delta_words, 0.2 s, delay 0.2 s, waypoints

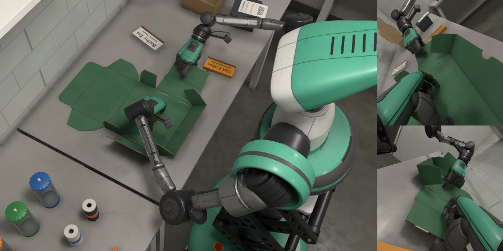R 80 1309 1024, -13 97 -21, -51 -24 -82, 25, tips 17 19 107, 16 74 108, 6 44 74, -10 40 66, -22 39 60. L -32 1304 807, -2 100 1, -45 0 -89, 48, tips 14 -3 125, 14 -88 125, 6 -43 73, -10 -41 64, -22 -40 59. Base. Camera 1321, 5 85 52, 100 -6 0

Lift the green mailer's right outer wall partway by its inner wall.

R left 29 up 100 near 58 tipnear 15 tipleft 9 close 1t500501499i500501500m500501500r500500500l501499500 L down 14 near 3 tipnear 2 open 1t500500500i501498501m500500500r500500500l500500500 B500500500
